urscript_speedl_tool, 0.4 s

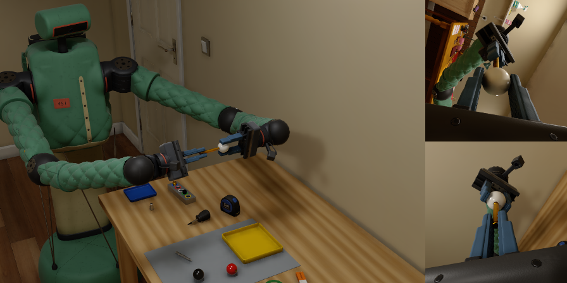R -47 759 1452, 85 2 52, 28 83 -48, 8. L 21 760 1494, -85 -2 -52, 11 -98 -15, 33. Camera 1117, -1 44 90, 100 2 0

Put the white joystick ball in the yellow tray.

speedl(in_tool([0.000, 0.001, 0.000, 0.01, 0.00, -1.77]), a=5) # right
rq_move(254) # right
speedl(in_tool([0.000, -0.001, -0.007, -0.01, 0.01, -1.99]), a=5) # left
rq_move(200) # left
